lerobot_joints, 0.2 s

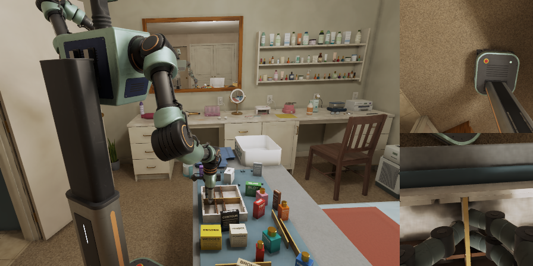R joints -38 28 106 27 -62 -25, 214 -346 48, 8 6 -100, 85 52 10, 0, tips 0 -8 144, 12 7 146, -12 7 146. L joints -4 145 128 -43 56 -65, 374 322 542, 0 0 -100, 0 -100 0, 126, tips 0 75 145, 12 -74 147, -12 -74 147. Torso joints 922. Base. Camera -533 -736 633, 83 48 -30, 49 -87 -3
{"right_j1.pos": -38.2, "right_j2.pos": 28.0, "right_j3.pos": 106.2, "right_j4.pos": 26.9, "right_j5.pos": -61.5, "right_j6.pos": -24.9, "right_grip.pos": 0, "right_thumb_x.pos": 0.0, "right_thumb_y.pos": -7.7, "right_thumb_z.pos": 144.2, "right_index_x.pos": 11.5, "right_index_y.pos": 7.0, "right_index_z.pos": 146.0, "right_middle_x.pos": -11.5, "right_middle_y.pos": 6.9, "right_middle_z.pos": 145.9, "left_j1.pos": -3.7, "left_j2.pos": 145.1, "left_j3.pos": 128.3, "left_j4.pos": -43.4, "left_j5.pos": 56.1, "left_j6.pos": -64.8, "left_grip.pos": 100, "left_thumb_x.pos": 0.0, "left_thumb_y.pos": 75.1, "left_thumb_z.pos": 145.4, "left_index_x.pos": 11.5, "left_index_y.pos": -74.1, "left_index_z.pos": 146.5, "left_middle_x.pos": -11.5, "left_middle_y.pos": -74.1, "left_middle_z.pos": 146.5, "t1.pos": 921.6, "forward.pos": 0.0, "left.pos": 0.0, "turn_left.pos": 0.0}

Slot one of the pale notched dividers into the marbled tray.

{"right_j1.pos": -38.1, "right_j2.pos": 27.8, "right_j3.pos": 106.1, "right_j4.pos": 26.9, "right_j5.pos": -61.5, "right_j6.pos": -25.0, "right_grip.pos": 1, "right_thumb_x.pos": 0.0, "right_thumb_y.pos": -9.7, "right_thumb_z.pos": 144.2, "right_index_x.pos": 11.5, "right_index_y.pos": 9.3, "right_index_z.pos": 146.4, "right_middle_x.pos": -11.5, "right_middle_y.pos": 9.2, "right_middle_z.pos": 146.2, "left_j1.pos": -3.7, "left_j2.pos": 145.1, "left_j3.pos": 128.3, "left_j4.pos": -43.3, "left_j5.pos": 56.1, "left_j6.pos": -64.8, "left_grip.pos": 100, "left_thumb_x.pos": 0.0, "left_thumb_y.pos": 75.2, "left_thumb_z.pos": 145.4, "left_index_x.pos": 11.5, "left_index_y.pos": -74.1, "left_index_z.pos": 146.5, "left_middle_x.pos": -11.5, "left_middle_y.pos": -74.1, "left_middle_z.pos": 146.5, "t1.pos": 921.6, "forward.pos": -0.1, "left.pos": 0.1, "turn_left.pos": 0.0}
